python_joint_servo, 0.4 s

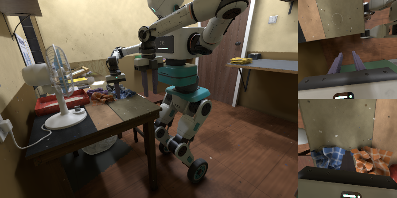R joints 76 49 -89 113 79 -86 -16, 406 -201 767, -1 0 -100, 99 -17 -1, 0. L joints 127 46 -122 122 110 -75 -24, 373 194 901, 0 0 -100, -100 0 0, 40. Torso joints 280. Base. Camera 714 744 1134, -47 -79 -38, -84 53 -6
right.servo_j([1.333, 0.857, -1.546, 1.977, 1.372, -1.493, -0.272])
right.gripper.move(0.000)
left.servo_j([2.217, 0.805, -2.126, 2.127, 1.920, -1.301, -0.417])
left.gripper.move(0.040)
torso.move(0.280)
base.move(0.000, 0.000, 0.000)

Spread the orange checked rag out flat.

right.servo_j([1.326, 0.856, -1.549, 1.974, 1.365, -1.488, -0.273])
left.servo_j([2.216, 0.804, -2.126, 2.126, 1.921, -1.301, -0.417])
